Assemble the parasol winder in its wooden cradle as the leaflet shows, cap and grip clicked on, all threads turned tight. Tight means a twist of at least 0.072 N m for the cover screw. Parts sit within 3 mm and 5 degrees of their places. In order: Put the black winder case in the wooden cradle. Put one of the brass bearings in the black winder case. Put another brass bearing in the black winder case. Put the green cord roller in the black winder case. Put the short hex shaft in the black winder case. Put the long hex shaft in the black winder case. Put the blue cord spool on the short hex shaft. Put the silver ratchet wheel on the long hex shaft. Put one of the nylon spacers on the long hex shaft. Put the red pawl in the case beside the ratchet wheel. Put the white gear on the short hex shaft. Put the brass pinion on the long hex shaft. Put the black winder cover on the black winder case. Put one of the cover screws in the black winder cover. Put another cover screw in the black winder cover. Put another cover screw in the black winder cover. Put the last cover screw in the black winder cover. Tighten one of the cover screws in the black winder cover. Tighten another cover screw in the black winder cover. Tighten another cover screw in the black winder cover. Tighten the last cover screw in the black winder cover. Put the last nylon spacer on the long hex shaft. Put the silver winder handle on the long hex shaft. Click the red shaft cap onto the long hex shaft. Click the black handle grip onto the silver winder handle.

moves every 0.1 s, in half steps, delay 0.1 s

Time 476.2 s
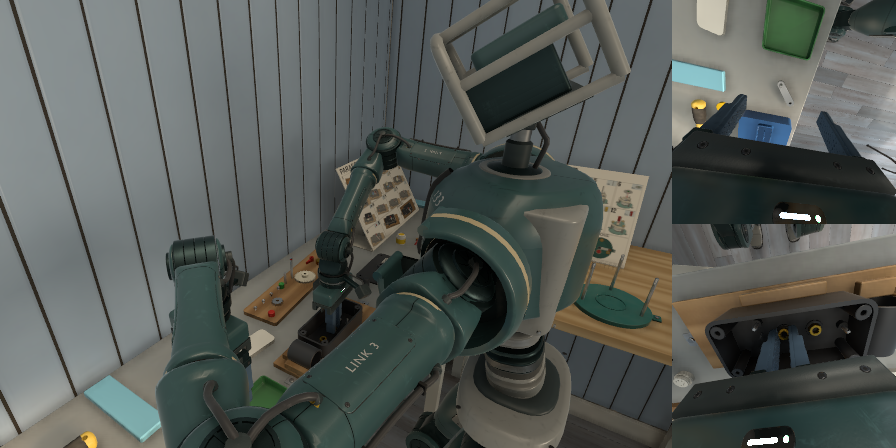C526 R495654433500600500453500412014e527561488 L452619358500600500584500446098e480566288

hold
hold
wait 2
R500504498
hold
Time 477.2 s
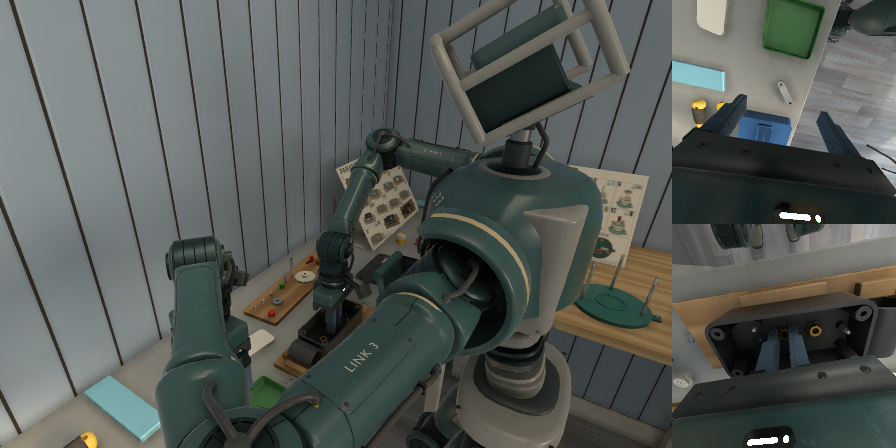C526 R495654433500600500453500412014e526561488 L452619358500600500584500446098e480566288

R500500500500500500510
R500500500500500500508
hold
hold
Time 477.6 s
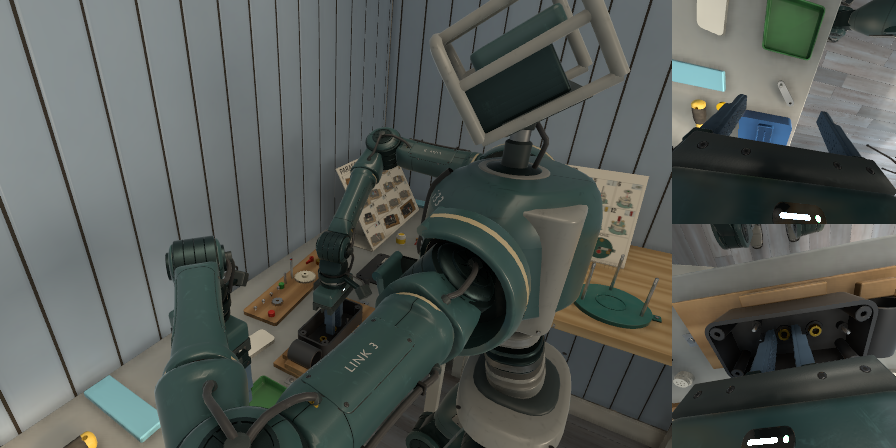C526 R495654433500600500453500412022e526561488 L452619358500600500584500446098e480566288

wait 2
R498492500
R498486502
R495484503
R497488504
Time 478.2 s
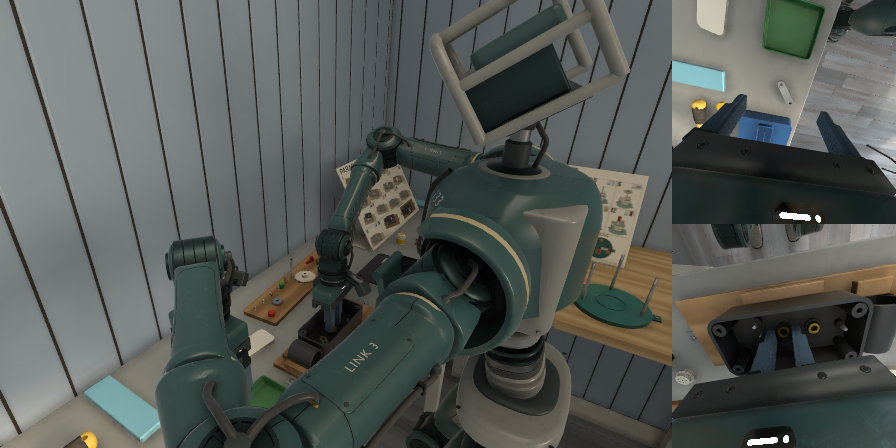C526 R495652433500600500453500412022e527560489 L452619358500600500584500446098e480566288

R498494502
hold
hold
R500500498500500500478
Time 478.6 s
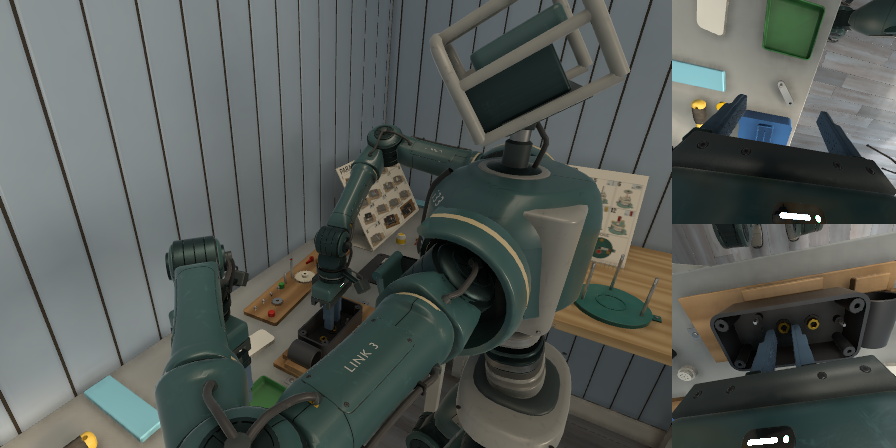C526 R494651433500600500453500412022e527559489 L452619358500600500584500446098e480566288

hold
hold
hold
hold
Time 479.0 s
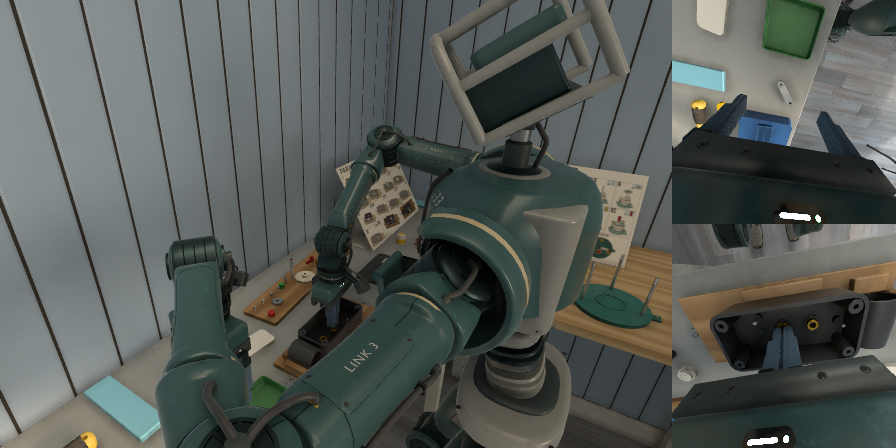C526 R494651433500600500453500412000e527559489 L452619358500600500584500446098e480566288

hold
hold
R500504502
R500510502
R500512502
